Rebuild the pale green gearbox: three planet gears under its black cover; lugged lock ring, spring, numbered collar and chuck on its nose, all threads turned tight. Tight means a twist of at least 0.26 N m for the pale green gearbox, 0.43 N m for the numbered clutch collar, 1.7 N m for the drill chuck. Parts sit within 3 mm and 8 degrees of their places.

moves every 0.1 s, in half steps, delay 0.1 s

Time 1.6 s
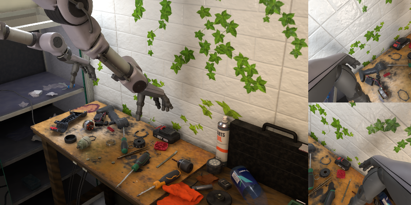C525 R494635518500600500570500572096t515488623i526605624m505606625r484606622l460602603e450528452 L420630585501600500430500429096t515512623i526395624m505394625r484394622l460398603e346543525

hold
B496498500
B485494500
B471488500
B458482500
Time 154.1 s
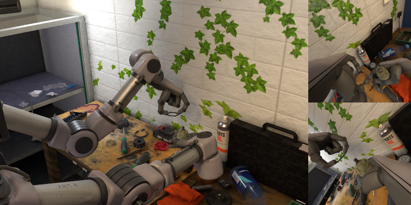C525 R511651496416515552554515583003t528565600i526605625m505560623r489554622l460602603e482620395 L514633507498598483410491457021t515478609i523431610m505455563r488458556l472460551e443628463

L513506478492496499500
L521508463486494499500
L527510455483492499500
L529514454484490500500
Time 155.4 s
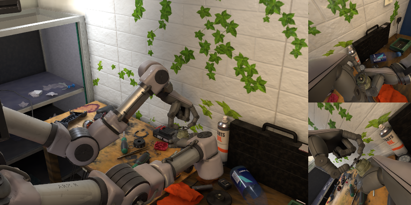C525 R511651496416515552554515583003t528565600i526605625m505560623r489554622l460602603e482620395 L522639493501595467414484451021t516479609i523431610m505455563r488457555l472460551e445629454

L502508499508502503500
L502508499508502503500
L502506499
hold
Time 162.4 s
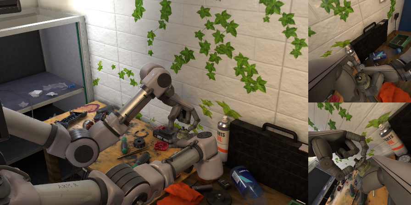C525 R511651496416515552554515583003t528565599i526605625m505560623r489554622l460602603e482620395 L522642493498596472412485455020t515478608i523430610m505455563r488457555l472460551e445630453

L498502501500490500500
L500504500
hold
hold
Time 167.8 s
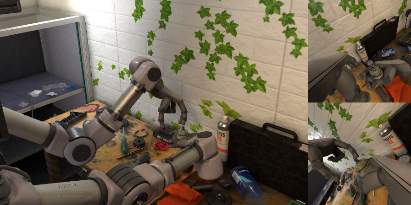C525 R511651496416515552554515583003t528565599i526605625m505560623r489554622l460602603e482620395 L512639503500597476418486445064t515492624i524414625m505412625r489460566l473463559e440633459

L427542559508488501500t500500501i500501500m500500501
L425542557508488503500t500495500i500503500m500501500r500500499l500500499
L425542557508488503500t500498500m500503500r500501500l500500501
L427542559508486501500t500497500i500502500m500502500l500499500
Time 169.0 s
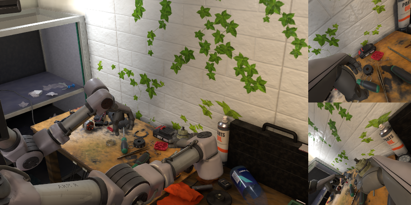C525 R511651496416515552554515583003t528565599i526605625m505560623r489554622l460602603e482620395 L464666541500600494437496423052t515487624i524419625m505420625r489460566l473463560e389649479

L443532544507490502500
L458524534506492500500
L473516524504494499500
L485510513
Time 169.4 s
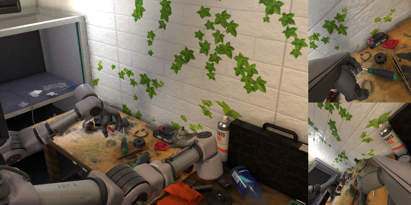C525 R511651496416515552554515583003t528565599i526605625m505560623r489554622l460602603e482620395 L452673550500600499443499418052t515487624i524419625m505420625r489460566l473463560e375647483

L495504504501500502500
hold
hold
hold
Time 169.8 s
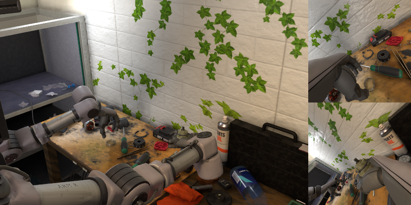C525 R511651496416515552554515583003t528565599i526605625m505560623r489554622l460602603e482620395 L450674552500600500444500417052t515487624i524419625m505420625r489460566l473463560e373647483

hold
L500514500
L502530499
L500540497
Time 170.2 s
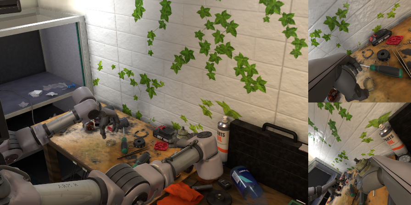C525 R511651496416515552554515583003t528565599i526605625m505560623r489554622l460602603e482620395 L450676552500600500444500417052t515487624i524419625m505420625r489460566l473463560e374647483

L500542497
L500536500
L500528500
L500516500
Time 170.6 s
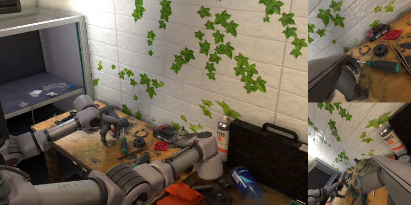C525 R511651496416515552554515583003t528565599i526605625m505560623r489554622l460602603e482620395 L450684552500600500443500417052t515487624i524419625m505420625r489460566l473463560e374649480

hold
hold
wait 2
Lt500498500i500502500m500502500
Lt500495500i500505500m500505500
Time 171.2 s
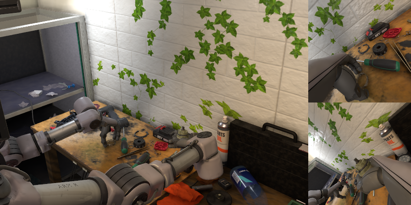C525 R511651496416515552554515583003t528565599i526605625m505560623r489554622l460602603e482620395 L450686552500600500444500417052t515487624i524419625m505420625r489460566l473463560e375650479

Lm500505500
Lt500496500i500505500m500505500
Lt500496500i500505500m500505500
Lt500496500i500505500m500505500
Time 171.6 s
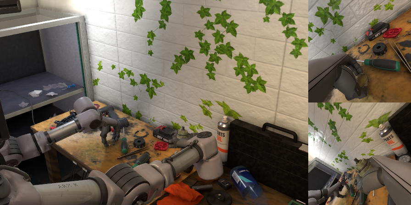C525 R511651496416515552554515583003t528565599i526605625m505560623r489554622l460602603e482620395 L450686552500600500444500417041t515482624i523425625m505426625r489460566l473463560e375650479

Lt500496500i500505500m500505500
Lt500499500i500501500m500501500
Lt500495499i500502500m500502499r500500499l500500499
Lt501490498i500503499m500504498r500500497l500500497
Lt501487498i500505499m500506498
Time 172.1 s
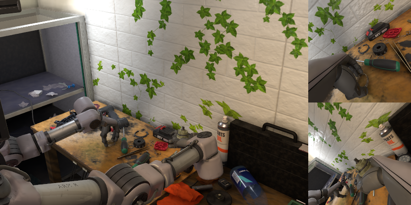C525 R511651496416515552554515583003t528565599i526605625m505560623r489554622l460602603e482620395 L450686552500600500444500417037t515481625i523428626m505429626r489460566l473463560e375650479

Lt501489498r500500497l500500497
Lt501488498i500506499m500507498r500500497l500500498
Ll500500498
Lr500500497l500500498
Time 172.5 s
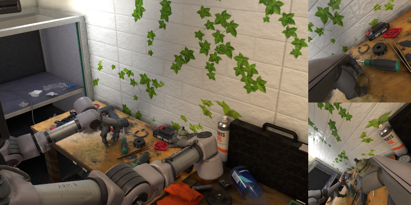C525 R511651496416515552554515583003t528565599i526605625m505560623r489554622l460602603e482620395 L450686552500600500444500417035t515479624i523429625m505429625r489460561l473463556e375650479

L500498500
L500482500r500499497l500499498
L501464502
L504440499
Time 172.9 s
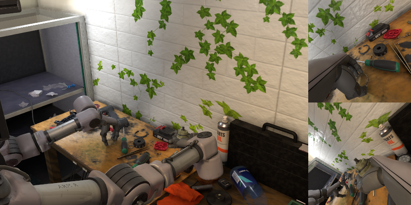C525 R511652496416515552554515583003t528565599i526605625m505560623r489554622l460602603e482620395 L450683552500600500443500417035t515479624i523429625m505429625r488459558l473462553e374649479

L510422494500504497500r500499498l500499498
L525410483505512493500
L540408473508520488500
L550412467509524486500
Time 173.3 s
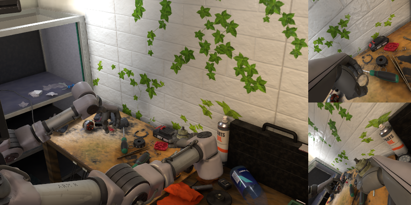C525 R511651496416515552554515583003t528565599i526605625m505560623r489554622l460602603e482620395 L454666549504600503439505421035t515479624i523429625m505429625r488458556l472461551e374646484

L555414463511526485500
L558414463510528484500
L555414463508528485500
L555414463509526486500
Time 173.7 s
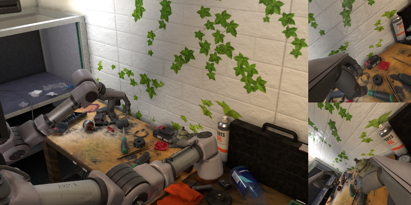C525 R511651496416515552554515583003t528565599i526605625m505560623r489554622l460602603e482620395 L466647542516598509426518435035t515479624i523429625m505429625r488458556l472461551e378645485

L558416460509524486500
L559422459508522488500
L564426457505522488500
L575440455501518492500
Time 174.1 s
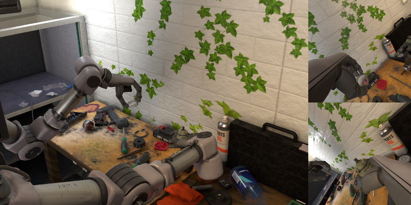C525 R511652496416515552554515583003t528565599i526605625m505560623r489554622l460602603e482620395 L479630533527596512418529451035t515479624i523429625m505429625r488458556l472461551e391644485

L584458453494514500500
L593478448487512506500
L593496442484510512500
L585510433483508517500
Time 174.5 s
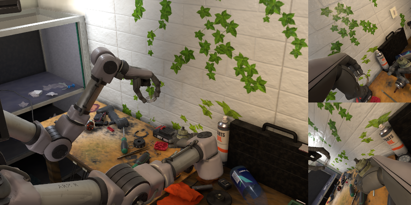C525 R511651496416515552554515583003t528565599i526605625m505560623r489554622l460602603e482620395 L497622522527596503413525458035t515479624i523429625m505429625r488458556l472461551e417641477

L576518426483508523500
L571524420483508526500
L569526418483508526500
L562522428486508523500
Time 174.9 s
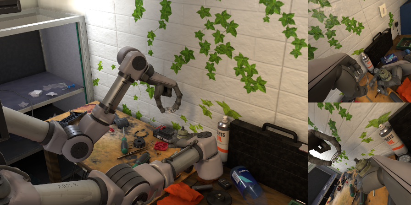C525 R511651496416515552554515583003t528565599i526605625m505560623r489554622l460602603e482620395 L513626505510599488408505462035t515479624i523429625m505429625r488458556l472461551e438632464

L552520438489506521500
L532524461494504511500
L516526478497502505500
L503518492
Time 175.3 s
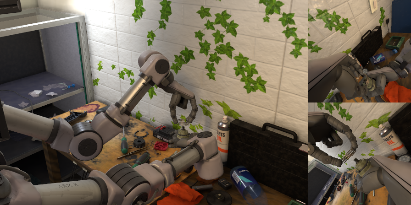C525 R511651496416515552554515583003t528565599i526605625m505560623r489554622l460602603e482620395 L522632494497598481406490466035t515479624i523429625m505429625r488458556l472461551e448625455

hold
hold
hold
hold
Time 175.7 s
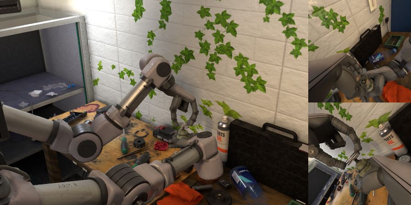C525 R511651496416515552554515583003t528565599i526605625m505560623r489554622l460602603e482620395 L523633493496598481406490466035t515479624i523429625m505429625r488458556l472461551e448626454

L498510501
L500516500
L499516498
L499512498
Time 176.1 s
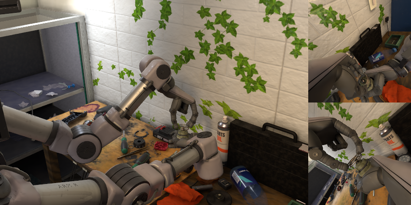C525 R511651496416515552554515583003t528565599i526605625m505560623r489554622l460602603e482620395 L523635493496598481407490466035t515479624i523429625m505429625r488458556l472461551e447627454

L500510500
L500508500
L500506500
L500506497
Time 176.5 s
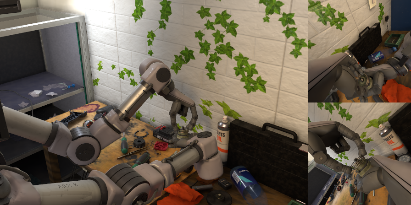C525 R511651496416515552554515583003t528565599i526605625m505560623r489554622l460602603e482620395 L522637493496598481407490466035t515479624i523429625m505429625r488458556l472461551e446628453

hold
hold
Lt500488498m500506499r500499500l500499500
hold
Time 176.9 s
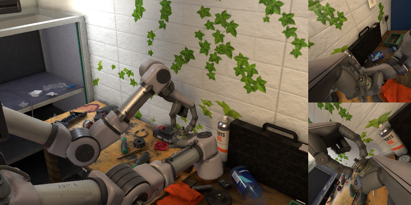C525 R511651496416515552554515583003t528565599i526605625m505560623r489554622l460602603e482620395 L522638492497598481407490466035t515479624i523429625m505429625r488458556l472461551e446628452

Lt500491498i500505499m500504499
Lt501497500i500502500m500502500
Lt501500500i500499500m500500499r500501500l500501500
Lt501501500m500499499
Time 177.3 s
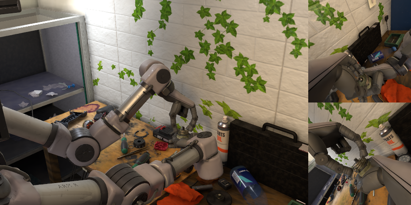C525 R511651496416515552554515583003t528565599i526605625m505560623r489554622l460602603e482620395 L522638492497598481407490466037t515480625i523429626m505429626r488457556l472460551e446628452

Li500499500
Lt500501500i500499500m500499500
Lt500503500i500497500m500497500
Lt500506500i501494500m500493500r500501503l500501502
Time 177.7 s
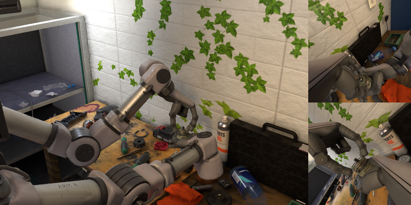C525 R511651496416515552554515583003t528565599i526605625m505560623r489554622l460602603e482620395 L522638492497598481407490466040t515481625i523427626m505427625r488458556l472461551e446628452

Lt500504500r500501505l500501505
Lr500501506
Lr500501506l500501505
Li500499500r500501505l500501504
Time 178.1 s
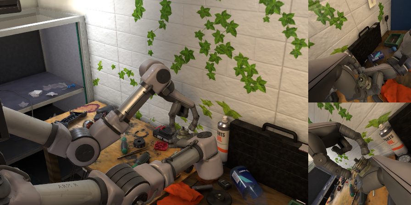C525 R511651496416515552554515583003t528565599i526605625m505560623r489554622l460602603e482620395 L522638492497598481407490466050t515486625i523421625m505421625r489459561l473462556e446628452

hold
hold
L501488504t500503500i500497500m500497500r500500501
L499474508t500506500i501494500m500493500
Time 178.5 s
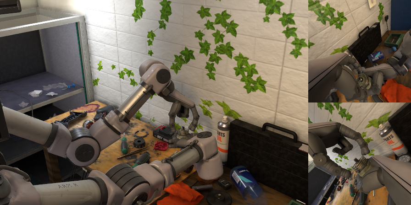C525 R511651496416515552554515583003t528565599i526605625m505560623r489554622l460602603e482620395 L522638492496598481407490466051t515486625i523421625m505420625r489460565l473463559e446628452

L497462518500498500500m500494500
L488466529501494502500
L470500548504488502500
L455536561506484500500i500499500
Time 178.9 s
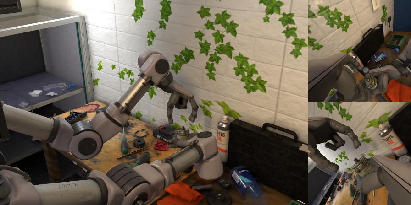C525 R511651496416515552554515583003t528565599i526605625m505560623r489554622l460602603e482620395 L521631497497598482408490463062t515492625i524415625m505414625r489460566l473463559e447625456

L446558566507482499500
L445558567508482501500
L447558567507480502500
L449558569508480501500
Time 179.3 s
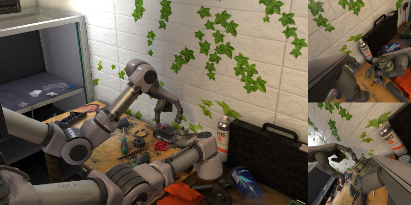C525 R511652496416515552554515583003t528565599i526605625m505560623r489554622l460602603e482620395 L509643512498599486414492450063t515492625i524414625m505414625r489460566l473463559e438634462

L447558567508482501500
L446558569508482501500
L447556567507480499500
L449558569507480499500
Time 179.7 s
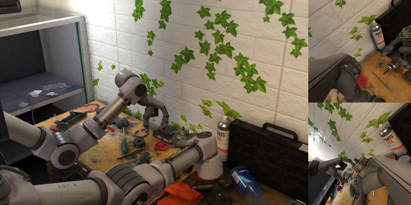C525 R511652496416515552554515583003t528565599i526605625m505560623r489554622l460602603e482620395 L497655527500600492422495438063t515492625i524414625m505414625r489460566l473463559e426641468

L449558569508480501500
L449556566507482502500
L455550558507484502500
L461542550507486499500
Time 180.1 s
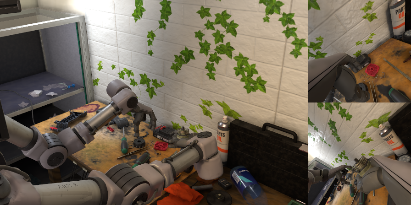C525 R511652496416515552554515583003t528565599i526605625m505560623r489554622l460602603e482620395 L486668541500600496431497428063t515492625i524414625m505414625r489460566l473463559e414645473

L471534536506488500500
L480522526503492500500
L491510514
hold
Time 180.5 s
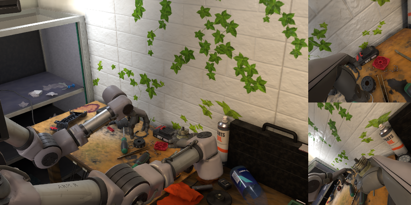C525 R511652496416515552554515583003t528565599i526605625m505560623r489554622l460602603e482620395 L480674549500600499437499423063t515492625i524414625m505414625r489460566l473463559e408646476

hold
L502500499
hold
hold
L502514499
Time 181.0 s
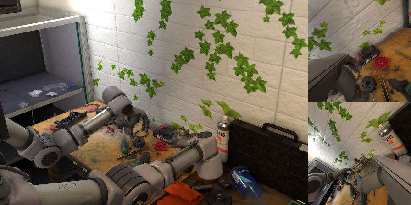C525 R511651496416515552554515583003t528565599i526605625m505560623r489554622l460602603e482620395 L480674549500600500437500423063t515492625i524414625m505414625r489460566l473463559e408646476

L502530499
L500538497
L500540497
L502536499
